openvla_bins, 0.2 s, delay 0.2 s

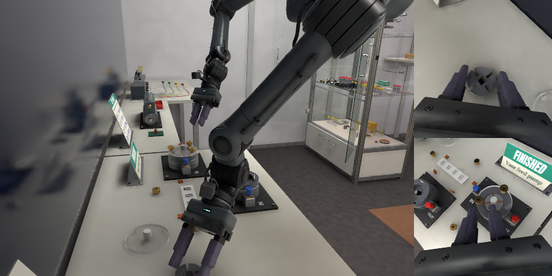R -34 -58 1068, -32 89 -31, -87 -15 47, 23. L -34 245 579, -40 84 -38, -84 -17 51, 53. Base. Camera 1299, -1 -95 -33

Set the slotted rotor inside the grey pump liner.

128 128 128 128 128 128 63 131 97 126 128 140 132 118 128 128 128
